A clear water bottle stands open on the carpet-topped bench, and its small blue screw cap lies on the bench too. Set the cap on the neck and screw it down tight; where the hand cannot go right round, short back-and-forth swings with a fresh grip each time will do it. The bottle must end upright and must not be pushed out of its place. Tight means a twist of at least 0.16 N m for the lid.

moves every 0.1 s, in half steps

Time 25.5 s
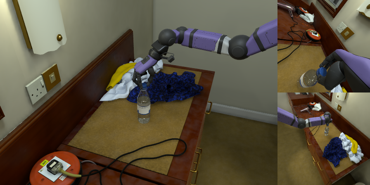C535 R502654482500600500404500472022t515528621i525563623m505567623r492529571l483530562e601607473

R506516497499566497500r500499496
R506516497501558498500r500499496l500500498
R509516496501546498500r500500496l500500498
R510514499501538498500
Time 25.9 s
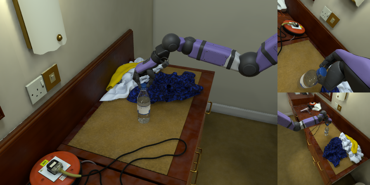C535 R502654482499600499401499514022t515528621i525563623m505567623r492528567l483531558e608618460

R508514498499536497500
R507516495500536496500r500500497
R508516498502534496500
R509516496502534496500
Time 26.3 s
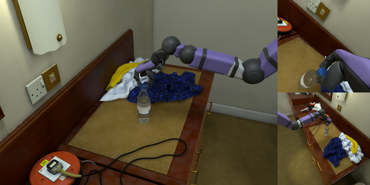C535 R502654482499600499408500540022t515528621i525563623m505567623r492529565l483531556e607620451

R508516498500542496500
R505516496500548496500
R505516496500554496500
R507516495500562496500
